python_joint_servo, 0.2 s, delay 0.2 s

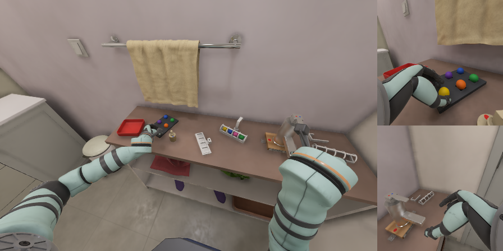R joints 36 -4 -12 139 16 -165 155, 458 -234 187, 71 0 -71, -1 -100 -1, 40, tips 12 3 105, 13 75 105, 5 36 62. L joints 25 55 -27 111 18 -78 147, 583 338 29, 67 -25 -70, -49 -86 -16, 31, tips 12 -18 104, 18 -61 105, 4 -61 105. Torso joints 181. Base. Camera 185 26 521, 67 23 -70, 27 -96 -6
right.servo_j([0.625, -0.071, -0.209, 2.421, 0.285, -2.880, 2.713])
right.gripper.move(0.040)
right.move_thumb(0.012, 0.003, 0.105)
right.move_index(0.013, 0.075, 0.105)
right.move_middle(0.005, 0.036, 0.062)
left.servo_j([0.441, 0.962, -0.472, 1.938, 0.314, -1.353, 2.566])
left.gripper.move(0.031)
left.move_thumb(0.012, -0.018, 0.104)
left.move_index(0.018, -0.061, 0.105)
left.move_middle(0.004, -0.061, 0.105)
torso.move(0.181)
base.move(0.000, 0.000, 0.000)

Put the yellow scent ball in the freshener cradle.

right.servo_j([0.628, -0.072, -0.208, 2.421, 0.285, -2.883, 2.712])
right.move_thumb(0.012, 0.003, 0.104)
left.servo_j([0.441, 0.964, -0.474, 1.936, 0.312, -1.349, 2.569])
left.gripper.move(0.024)
left.move_thumb(0.012, -0.023, 0.104)
left.move_index(0.018, -0.057, 0.105)
left.move_middle(0.004, -0.056, 0.105)
